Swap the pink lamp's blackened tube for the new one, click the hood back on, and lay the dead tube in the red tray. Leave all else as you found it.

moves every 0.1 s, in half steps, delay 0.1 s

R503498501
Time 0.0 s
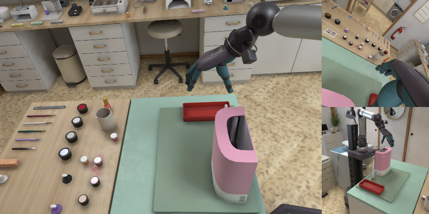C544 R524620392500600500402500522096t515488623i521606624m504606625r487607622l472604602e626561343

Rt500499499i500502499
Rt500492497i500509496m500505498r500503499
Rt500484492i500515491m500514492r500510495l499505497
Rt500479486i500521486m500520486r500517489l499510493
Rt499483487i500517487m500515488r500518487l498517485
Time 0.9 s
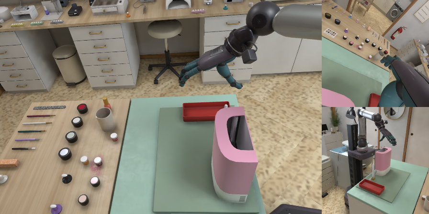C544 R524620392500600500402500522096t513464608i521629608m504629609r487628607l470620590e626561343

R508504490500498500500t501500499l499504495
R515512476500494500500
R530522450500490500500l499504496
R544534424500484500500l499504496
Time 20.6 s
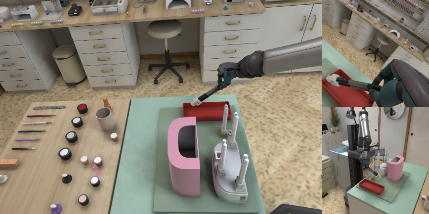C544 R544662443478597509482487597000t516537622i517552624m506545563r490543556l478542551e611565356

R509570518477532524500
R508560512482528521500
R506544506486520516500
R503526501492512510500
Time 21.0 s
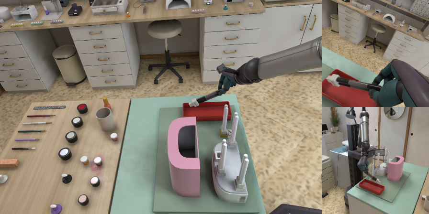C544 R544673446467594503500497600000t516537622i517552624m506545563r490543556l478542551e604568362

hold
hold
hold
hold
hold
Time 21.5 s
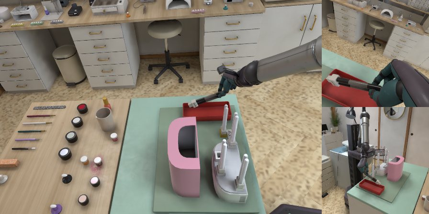C544 R544675446464593502504500600000t516537622i517552624m506545563r490543556l478542551e602569363

hold
R502498496
hold
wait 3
R501516497498506501500e481506500
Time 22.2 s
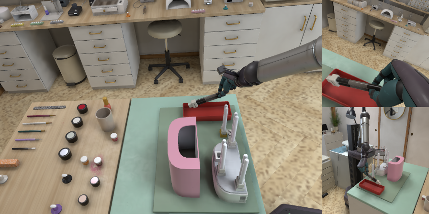C544 R544675445464593502503500600000t516537622i517552624m506545563r490543556l478542551e602569363

R499534498498512501500e456516495
R498552497498512501500e432526491
R499562498500510500500e419534485
R501566497
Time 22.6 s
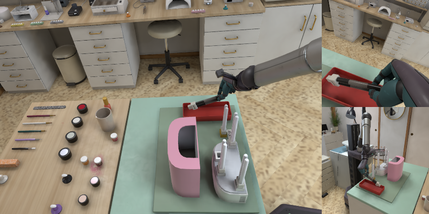C544 R544681445464593502508501600000t516537622i517552624m506545563r490543556l478542551e597571362

R502568499
R502568499
R502566499
R502560499
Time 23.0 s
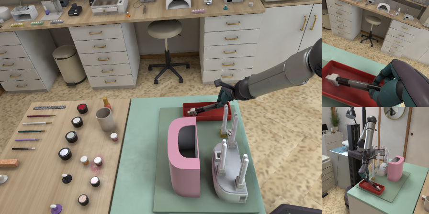C544 R544692445464593503510501599000t516537622i517552624m506545563r490543556l478542551e583578360

R502552499
R503534501
hold
R503506501
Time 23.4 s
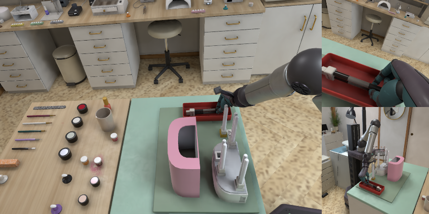C544 R544699445464593503510500599000t516537622i517552624m506545563r490543556l478542551e573585359

R502502499
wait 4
R502502499
hold
hold
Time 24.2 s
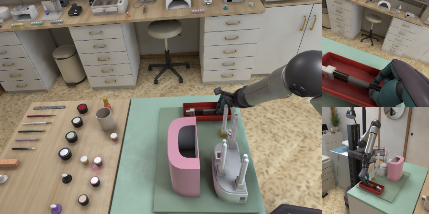C544 R544700445464593503510500599000t516537622i517552624m506545563r490543556l478542551e572586358

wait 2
R502498499t503518493i504481491
R502496499t501505498i501494498
Rt500499500i500501500
R503494501t500497500i500503500
R503482501t500495500i499507500m500500501
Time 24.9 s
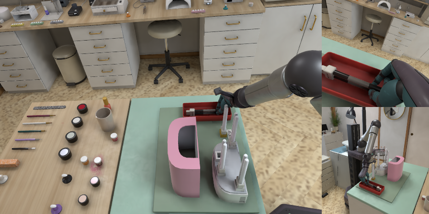C544 R544700445464593503510500599000t516535623i517553624m506545563r490543556l478542551e572586358

R501462502t500491501i499512500m500501503r500499502l500499501
R502436499t500491502i499512501m500499507r500498506l500498505
R502414499t500496501i499508501m500499504r500498504l500499504
R502400499t500500501i499503501m500497505r500499507l501499506
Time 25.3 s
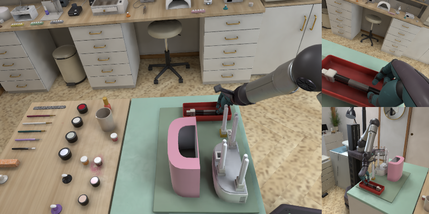C544 R544695445464593503510500599012t515527623i516564624m506545566r490542558l478540552e577582359

R503396501m500499504r500499505
R503410501m500500505l501499504
R502430499m500500502r500500502l500500502e580466510
R502456499m500501502r500500501
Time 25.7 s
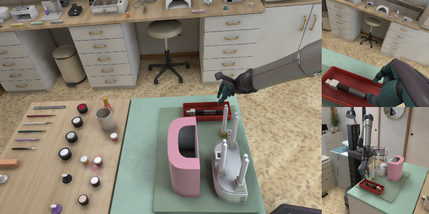C544 R544680445464593504510500599013t515527624i515567626m507543572r490540565l479539558e594572361

Rl500500501
hold
hold
hold
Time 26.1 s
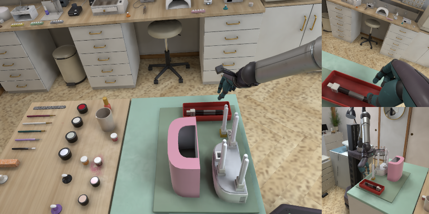C544 R544675445464593503510500599013t515527624i515567626m507544574r490540566l479539560e601569362

hold
Rt500499500i500502500m500500501
Rt499491502i500511502m499501512
Rt499477502i503524502m498511533
Rt500467499i506532499m497536546
Rt501469497i506526497m498554538
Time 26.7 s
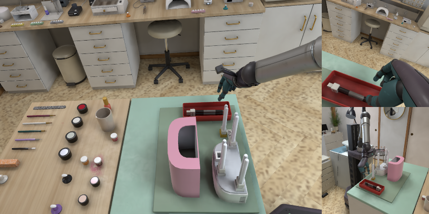C544 R544675445464593503510500599028t515518626i515578628m506544587r490540566l479539560e601569362

Ri506516497m502551519
Rt500491498m503532504
hold
hold
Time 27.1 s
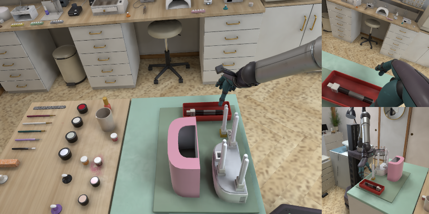C544 R544675445464593503510500599096t515489623i523605624m506602626r490540566l479539560e601569362

hold
R502492499502494499500t500511501i500488501m500488500
R502486499502486496500
R501476497504474495500t500514501i500488500m500488500
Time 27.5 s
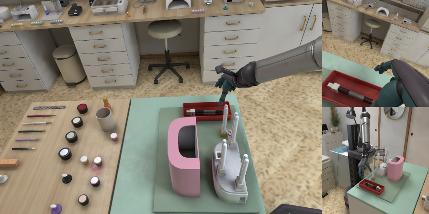C544 R544675445464593503509500600090t515493624i523598626m507600625r490540566l479539560e601569362

R501468497506464494500t500512500i501491499m500488500
R500462493507456493500t500513500i501490500m500488500
R501460490509452492500t500513500i500488500m500488500
R500458486509450492500t500512500i500488500m500488500
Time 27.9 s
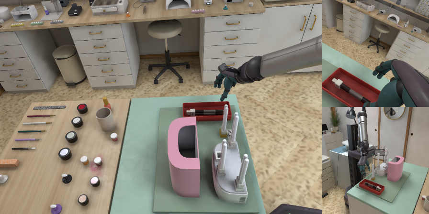C544 R544670444468595499490497599061t515509624i524585625m507584625r490540566l479539560e609567365

R501460480509450492500t500511500i500488500m500488500
R502462477509450492500t500509500i500495500m500495500
R502464473509450492500t500502500i500495500m500495500
R501468468510448489500t500503500i500497500m500497500
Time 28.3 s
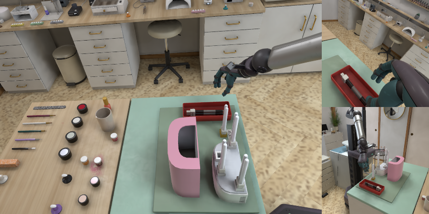C544 R544665441473596496464494593037t515521624i524573626m507573625r490540566l479539560e622566369

R500472467510448489500m500497499
R499476462508448490500t501514497i499493499m500493498r500500498l500500498
R499478462509448492500t500505499i500497499m500497499r499500500l501500500
R500480460509448492500t500499500i500501500m500501501r500500501
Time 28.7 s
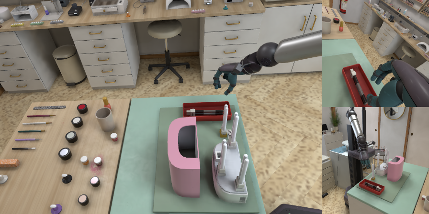C544 R544661436481598494439493579024t515528623i523568625m507568624r490540565l478539559e633568374

R500482460509448492500r500500501l500500501e570530543
R502484458509448492500e565534546
R502488458509450492500e559538548
R501490457508450490500e551538546
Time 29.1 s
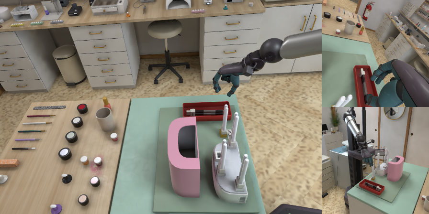C544 R544658430487599494420493559031t515524624i524570625m507570625r490540566l478539560e644572380

R501492457508450490500e543540544
R501492457508450490500
R501492457508450490500
R502492458506450491500
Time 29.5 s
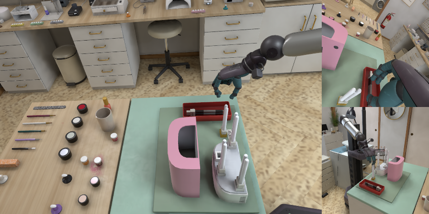C544 R544657423494600496406495535031t515524624i524570625m507570626r490540566l478539560e651577386

R500494460506454491500
R500496467506462494500
R500496474504472495500
R501496483503482498500
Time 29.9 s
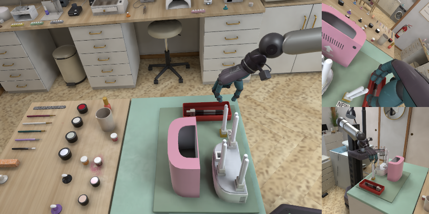C544 R545656418499600499401499512031t515524624i524570625m507570626r490540566l478539560e655583392

hold
hold
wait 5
R499498498
hold
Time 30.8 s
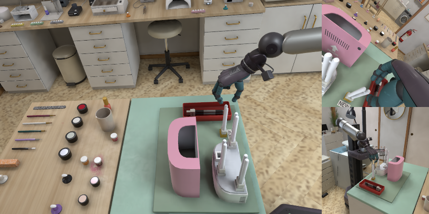C544 R545656416499600500400499506031t515524624i524570625m507570626r490540566l478539560e655584394

hold
R501500497
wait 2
R502514499t500505500i500495500m500494500
R502532499499498498500
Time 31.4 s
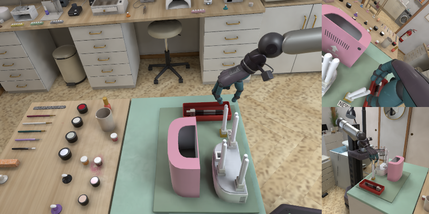C544 R545656416499600500400499506031t515524624i524570625m507570626r490540566l478539560e655584394

R502554499i500495500m500494500
R502566499t500504500i500495500m500494500
R502564499t500503500i500495500m500494500
R502554499t500503500i500495500m500494500
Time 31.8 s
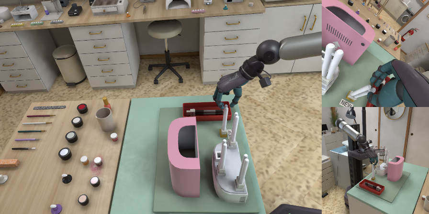C544 R545664416500600499400500505018t515530624i524563625m507562626r490540566l478539560e654586396

R501536497t500503500i500495500m500494500
Rt500504500i500495500m500494500
Rt500504500i500495500m500494500
Rt500499500i500494500m500499499
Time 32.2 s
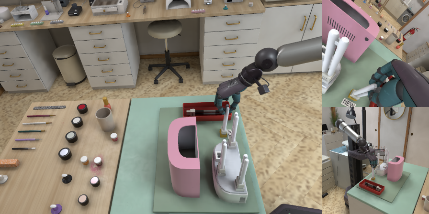C544 R545670416500600500400500505008t515533624i524557626m507555626r490540566l478539560e652587398

Ri500494500
Rt500504499i500499499m499497498
Rt501510498i499499499m499494499r500500498l501500499
Rt501512497i499499498m499494498r500500497l501500497
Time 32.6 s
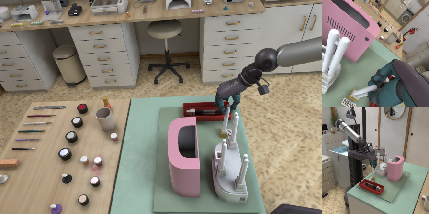C544 R545670416500600500400500505007t515532624i524554626m506554625r490540566l478539560e652587398

Rm500495498
Rt501509498i499496499r500500497l501500497
Rm500494498r500500497l501500497
hold
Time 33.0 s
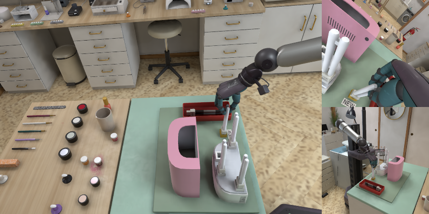C544 R545670416500600500400500505006t515533624i524555625m506554626r490540562l479539556e652587398

Rr500500497l500500498
hold
Ri499497498r500501497l500501498
hold
hold
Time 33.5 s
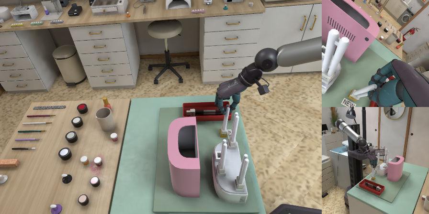C544 R545670416500600500400500505006t515533625i523554625m506553626r490540558l479540553e652587398

R502480499
R502458499i500498500m499494497r499501499l500501499
R500422500e514486481
R501394497e516482473
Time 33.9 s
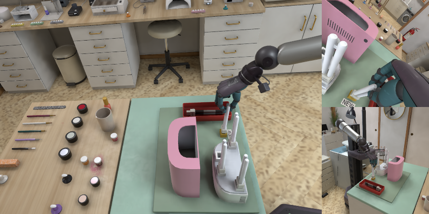C544 R545667416500600500400500505006t516533625i523555625m506553626r490541557l479541552e653587397

R499374487e515474464
R493368471t499508498m500494497r500501499
R484382439
R475406409
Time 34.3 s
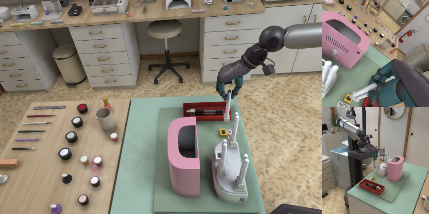C544 R544648414500600500400500505006t516533625i524555626m506553626r490542557l478541552e655583392

R469440385
R463468369
R462486363
R463498365
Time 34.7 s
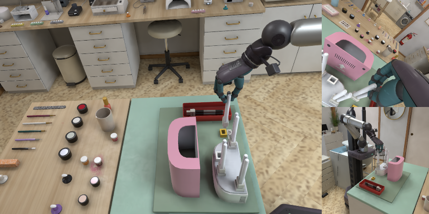C544 R539638397500600500400500505006t516533625i524555626m506553626r490542556l478541551e653575382

R469514382
R475528406
R484540439
R492542465
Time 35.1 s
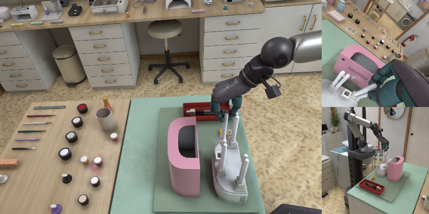C544 R534641379500600500400500505006t516533625i524555626m506553626r490542556l478541551e648569373

R498532482
R500518493
hold
hold
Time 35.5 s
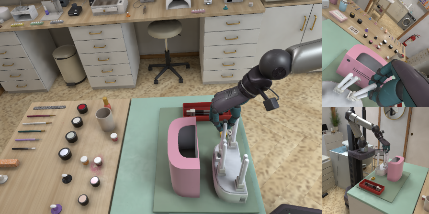C544 R533645376500600500400500505006t516533625i524555626m506553626r490542556l478541551e645568371

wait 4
R502498503
hold
Rt498509497m500493496
hold
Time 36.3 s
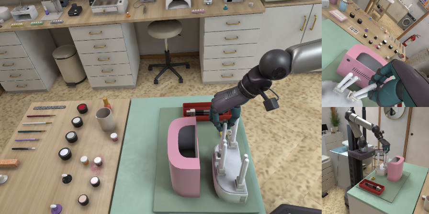C544 R533646376500600500400500505006t516533625i524555626m506553626r490542556l478541551e645568371

R502500499
hold
Rt498506498i500500499m499495497r500500501
R500500500500496500500l500500501
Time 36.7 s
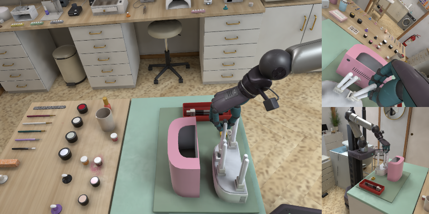C544 R533646376500600500400500505006t515533625i524554626m507553625r490542556l478541551e645568371

R500502500500492500500m499495498r500500502
R497504499497488499500t499507498i500499500l500500502
R496508500497484499500
R494510499496482500500
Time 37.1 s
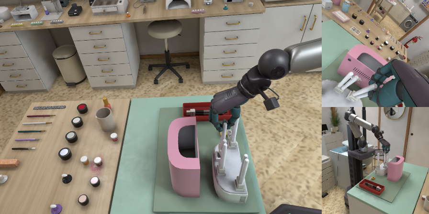C544 R533646376500600499400500501006t515533624i524555625m507553626r490542558l478541553e645569374

R496510498497482499500
R499506498497486499500
R499502498
R500500500
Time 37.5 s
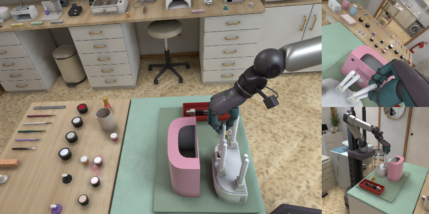C544 R532648376501600497400501492006t515533624i524555625m507553626r490542559l478541553e644572381

hold
hold
R502500499501504502500
R502500499502508503500
R502500499502512503500
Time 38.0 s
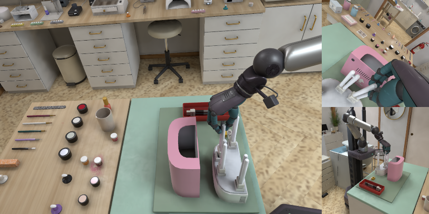C544 R532648376501600497400500492006t515533624i524555625m507553626r490542559l478541553e644573382

R503500501502512503500
hold
hold
R500498500501502502500
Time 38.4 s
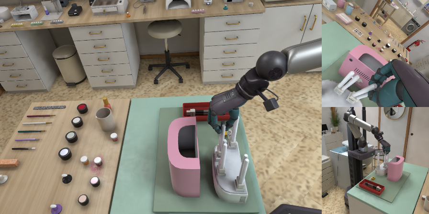C544 R532648376499600499400499497006t515533624i524555625m507553626r490542559l478541553e644571378

hold
hold
hold
hold
R502500499
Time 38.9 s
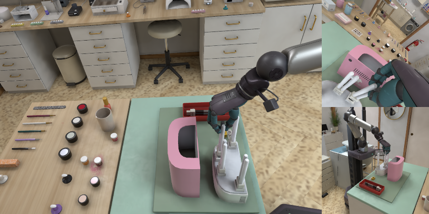C544 R532648376498600499400498498006t515533624i524555625m507553626r490542559l478541553e644570377

R502502499t500506498
R502506499
R502508499
R502510499
hold
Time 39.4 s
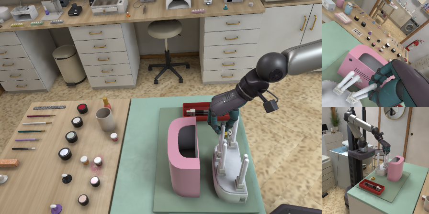C544 R532649376498600499400498498006t515533624i524555625m507553626r490542559l478541553e644570377

hold
hold
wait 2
R501502502t500508498i499498499m499494496r500500501l501499500
R501504502t500515496i499495498m499491495
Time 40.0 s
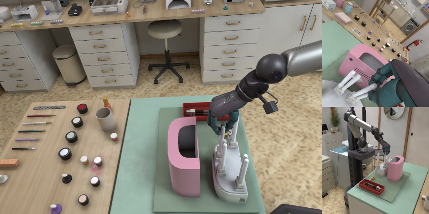C544 R532650376498600499400498498006t515533624i524555625m507553626r490542559l478541553e644570377

R502510499t501521493i498493497m498489493r500500499l501500499
R502516499r500501498l500501498
R502520499m499489494
R500522500i499492497r500501498
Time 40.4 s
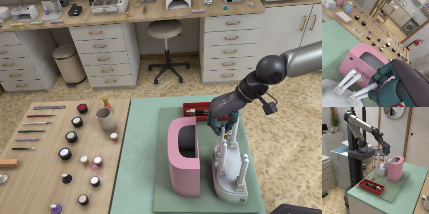C544 R532651376498600499400498498004t515534624i523554625m505552625r490542558l479541553e644570377

R500524500t501520493m501489494
R502524499
Rt501523491i498491497m498487493l500500499
Rt501526489i497491496m497486492
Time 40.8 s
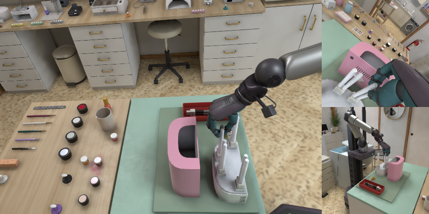C544 R531653376498600499400498498004t516534624i524554625m508552625r490543557l478541552e642570378

Rt502528488i497488495m496488494
hold
R503518501
hold
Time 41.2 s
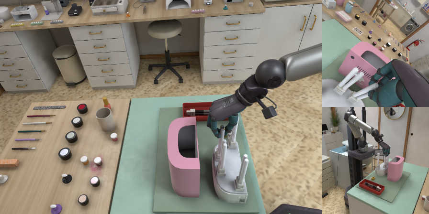C544 R532654376498600499400498498002t515535624i524553625m501551624r490543556l478541551e642570378

hold
R503510501
R503502501
R503496501
R502492499
R502492499
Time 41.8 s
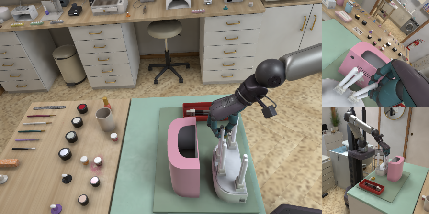C544 R532653376498600499400498498002t516535624i524554625m501551624r490543556l478541551e643571378

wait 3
R500496500t501514495i498494497m503492496
Rt500501500i500499500m500499500
R502498499t500498500i500502500m499502500
R502498499t500496500i500504500m498504500
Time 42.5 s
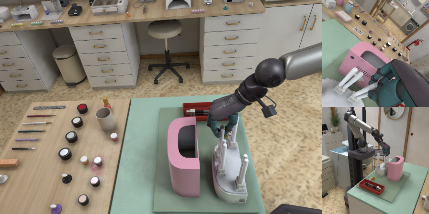C544 R532653376498600499400498498005t516533624i524555625m502552625r490543556l478541551e643570377

Rt499491500i500512500m498514500r500499502l500499501
R502496499t499487500i500515500m501517500r500500504l501497503
R502484499t499493500i500511500m504513500r500499505l501498505
R503466501t500498500r500499503
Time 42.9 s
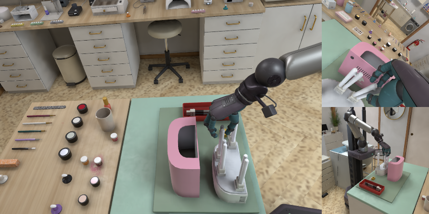C544 R532653376498600499400498498028t515523624i524567625m501566625r490542559l478539553e643570377

R503442501m503502500r500497504e521502499
R503424501m503501500r500498504l500501503
R502424499t500501500l500500504
R502436499r500500502l500500503
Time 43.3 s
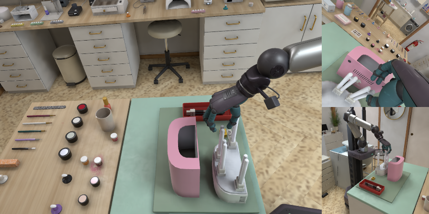C544 R532644376498600499400498498031t515523624i524570625m505570625r490540564l479539557e645570377

R502460499r500500502
hold
hold
hold
